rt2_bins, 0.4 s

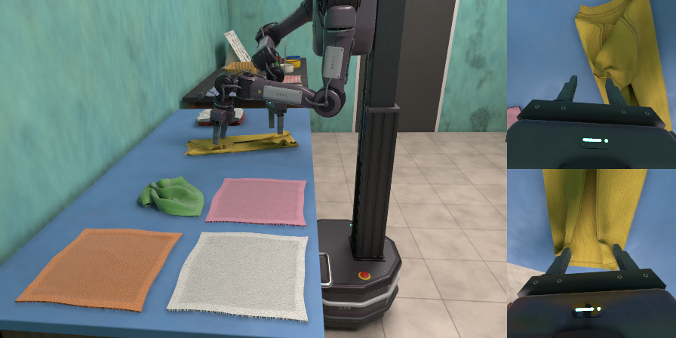R 279 -19 817, 2 2 -100, 41 -91 -1, 80. L 480 128 829, 19 -6 -98, -24 -97 1, 54. Base. Camera 202 1423 1285, 11 -91 -41, -99 -10 -4

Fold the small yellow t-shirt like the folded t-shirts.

0 124 116 139 133 125 183 82 86 152 129 125 120 75 147 128 128 128
